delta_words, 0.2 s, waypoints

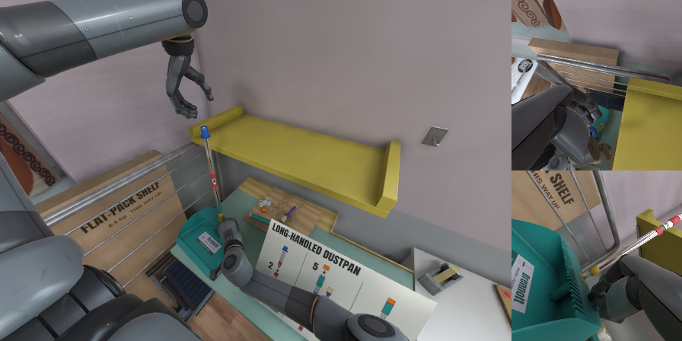R -105 639 432, 7 75 65, -44 -56 70, 0, tips 13 46 120, 24 52 125, 6 54 126, -13 47 121. L -156 160 520, 47 82 33, 85 -52 9, 43, tips 17 -17 123, 26 -77 124, 6 -77 124, -15 -76 121. Head 29 38. Camera 1557, 0 61 79, 100 0 0

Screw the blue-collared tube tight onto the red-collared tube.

R right 1 down 11 away 2 tipnear 1t503499501i500494498m500494497r500500500 L right 2 down 22 near 19 tipnear 12 ccw 3 tipleft 1 open 1t500500500i500500500m500500500r500501500
